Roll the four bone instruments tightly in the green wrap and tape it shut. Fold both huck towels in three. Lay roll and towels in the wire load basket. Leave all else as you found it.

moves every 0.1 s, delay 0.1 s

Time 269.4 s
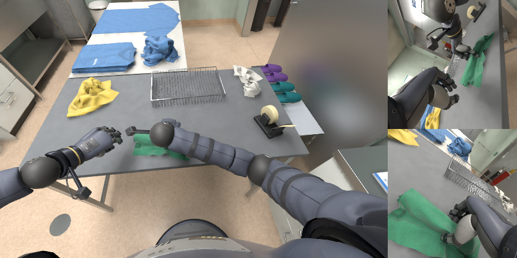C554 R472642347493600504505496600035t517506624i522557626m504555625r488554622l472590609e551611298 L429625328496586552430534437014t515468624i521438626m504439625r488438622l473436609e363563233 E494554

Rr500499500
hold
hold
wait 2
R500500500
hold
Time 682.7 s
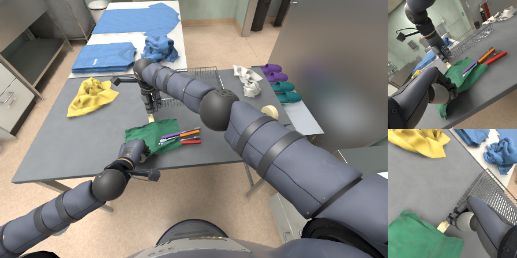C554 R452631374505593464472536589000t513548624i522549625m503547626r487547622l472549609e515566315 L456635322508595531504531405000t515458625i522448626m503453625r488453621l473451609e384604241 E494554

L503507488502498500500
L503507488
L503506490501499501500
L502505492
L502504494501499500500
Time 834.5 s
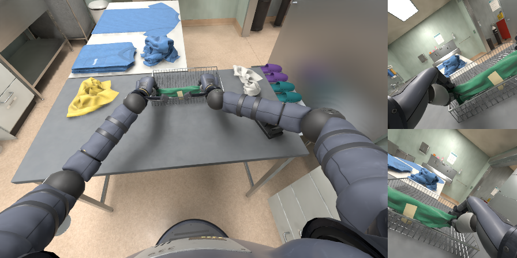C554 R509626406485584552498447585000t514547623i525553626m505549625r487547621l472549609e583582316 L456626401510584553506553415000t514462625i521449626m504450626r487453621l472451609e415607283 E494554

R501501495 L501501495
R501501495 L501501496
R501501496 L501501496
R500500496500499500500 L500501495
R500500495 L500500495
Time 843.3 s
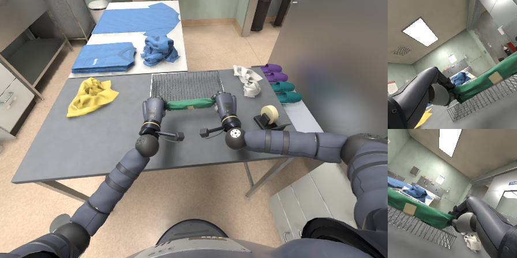C554 R523619377483561577498421562000t514547623i525553627m505549625r487547621l472549609e605586300 L470619371507561579506579439000t514462625i521449626m504450626r487453621l472451609e420624254 E494554

R509507486509500500500 L509506486509500501500
R509506488508500500500 L508506487508500501500e513506482
R508505490507500500500 L507505489507500501500e505503488
R506504492505500500500 L505504491506500500500e499501494
R503502493504500500500 L504503494504500500500e496499498
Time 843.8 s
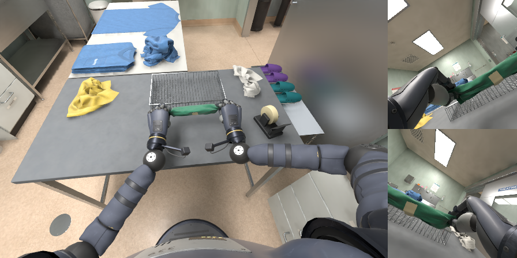C554 R527622370483548586498413549000t514547623i525553627m505549625r487547621l472549609e607590294 L474622364507548588504588452000t514462625i521449626m504450626r487453621l472451609e428628243 E494554

R502500496 L502501497e496499500
R500500499
R500500500
hold
hold
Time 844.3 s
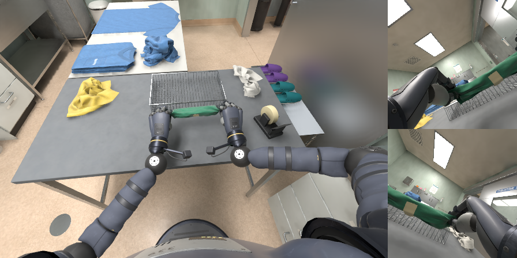C554 R528623369483547587498412547000t514547623i525553627m505549625r487547621l472549609e607591293 L475623364506547588504588453000t514462625i521449626m504450626r487453621l472451609e427628243 E494554

hold
R500500500497500500500 L500500499498500500500
R501502499494500500500 L500502499495500500500
R501503498491500500500 L500503498491500499500
R501504498489500500500 L501504498488500499500
R501504498488500500500 L501504498488500499500
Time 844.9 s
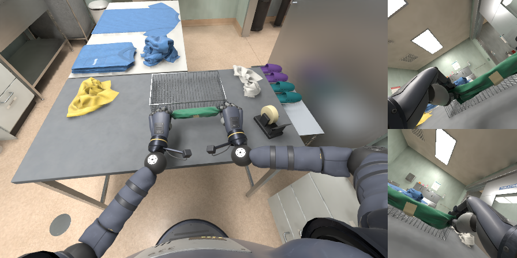C554 R528624369483555581498417556000t514547623i525553627m505549625r487547621l472549609e609589293 L475624363507555583505583445000t514462625i521449626m504450626r487453621l472451609e427628243 E494554

R502505499487500500500 L501504499488500499500
R501505499487500499500 L501505499487500499500
R501504499488500499500e505489504 L501505499487500499500
R502504499488500500500e503489505 L501505498488500499500
R502505498488500500500 L501504498488500499500
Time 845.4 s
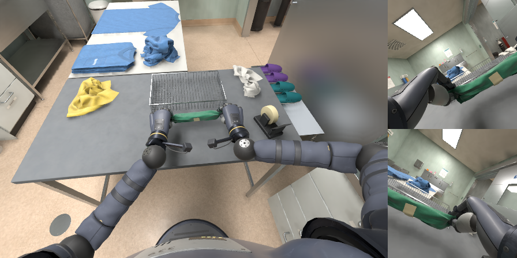C554 R529627368484571568498431572000t514547623i525553627m505549625r487547621l472549609e611586294 L476627362508571570506570428000t514462625i521449626m504450626r487453621l472451609e424626248 E494554

R501505498488500500500 L501504499487500499500
R501504499487500499500 L501505499487500499500
R501505499487500499500 L501505499488500499500
R502505499488500500500 L501505499488500499500
R502505499488500500500 L501505499487500499500
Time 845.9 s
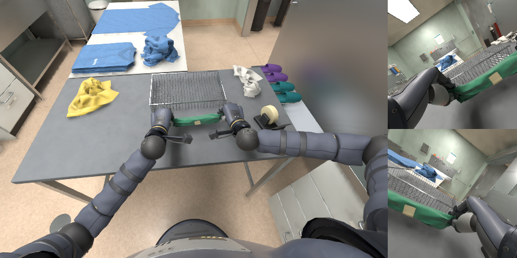C554 R529631366484587548497451587000t514547623i525553627m505549625r487547621l472549609e612580296 L477631361510586550508549413000t514462625i521449626m504450626r487453621l472451609e423624257 E494554

R502505499488499499500 L502506499487500499500
R502506499487499499500e499488508 L501505500488500499500
R502506500487500500500 L501505500488500499500
R501505500488500500500 L501505499488500499500
R501505499488500499500 L501506499488500499500
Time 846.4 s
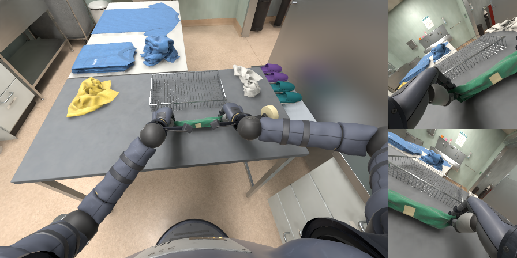C554 R531635365484595526497473596000t514547623i525553627m505549625r487547621l472549609e612575300 L477635360512595528509527404000t514462625i521449626m504450626r487453621l472451609e425622264 E494554

R502508498488500499500 L501508498488500499500
R502509498490500500500 L501509498490500499500
R501510497492500500500 L501510498492500500500
R500509498494500500500 L500509498494500500500
R499505498
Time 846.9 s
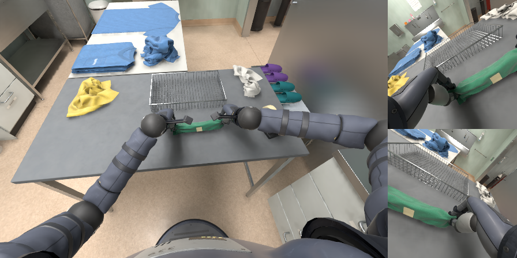C554 R531640364485599508496491600000t514547623i525553627m505549625r487547621l472549609e610574302 L478640358513599510509509401000t514462625i521449626m504450626r487453621l472451609e427621268 E494554

L500501499
R500500499
hold
hold
hold
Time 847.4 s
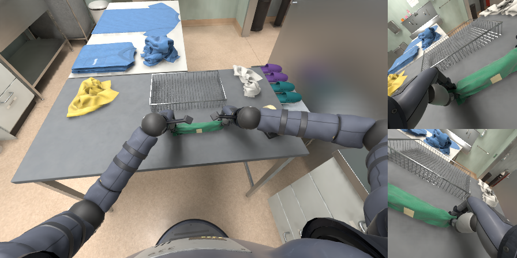C554 R531641363485599507496493600000t514547623i525553627m505549625r487547621l472549609e610574302 L478640358513599509509508401000t514462625i521449626m504450626r487453621l472451609e427621268 E494554

R500501501 L500501500
hold
L500501501
hold
L499500500
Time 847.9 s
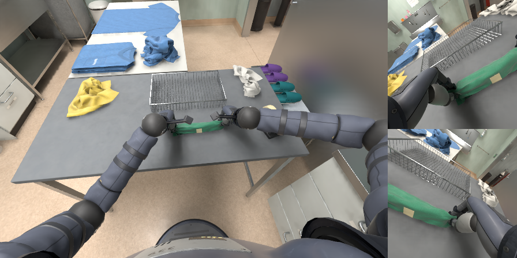C554 R531641364485599507496493600000t514547623i525553627m505549625r487547621l472549609e610574302 L478641358513599509509508401000t514462625i521449626m504450626r487453621l472451609e427621268 E494554

hold
hold
R500500500499500499500t504523488i494480491l500501500 L500500500499500500500i498519491
Rt503512494i495488495m500499498r500506501l499506501 L500501499t503479491i499511495m500502497r500494501l499495501
Rt502492500i496503499m500506499r500511501l498516501 Lt501499497i500494500m500489499r499484501l499488501
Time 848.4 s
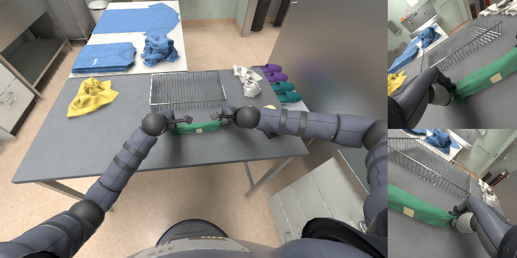C554 R531641364486599506496493600000t514547623i524554627m505550625r487548621l472550609e610574302 L478641358513599508509507401000t514462625i522448626m504449626r487452622l472450609e427621268 E494554

Rt502479502i498515500m499518501r500519501l500522501 Lt501513499i499484500m500482499r499480501l499480501
R500500499t503474502i499517499m500514500r500519500l501517500 Lt501517500i499482499r501487500l501481499
Rt501479501i499515498m500514500r500513499l501508499 Lt500517501i500485499m500488500r501491499l502488499
Rt500492500i499506499m500507500l501504499 Lt500507500i500494499m500495500r501495499
Ri500501500r500502500l501502499 Lt500501500i500499500
